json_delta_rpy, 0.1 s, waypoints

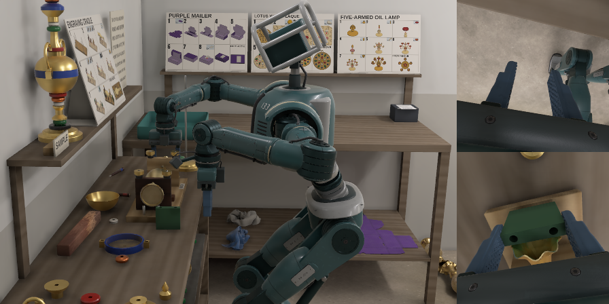R 462 -147 827, 0 0 -100, -100 -1 0, 70. L 279 402 861, 0 0 -100, 0 -100 0, 40. Base. Camera 180 1933 1420, 3 -97 -25, -100 -3 1

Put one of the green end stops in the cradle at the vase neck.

{"right": {"position": {"x": -2.0, "y": -0.1, "z": -4.0}, "rotation": {"roll": 0.2, "pitch": -0.3, "yaw": 0.7}, "grip": 0.76}, "left": {"position": {"x": -0.3, "y": 0.1, "z": 0.2}}, "base": {"forward": -0.2, "left": 0.6, "turn_left": 0.0}}
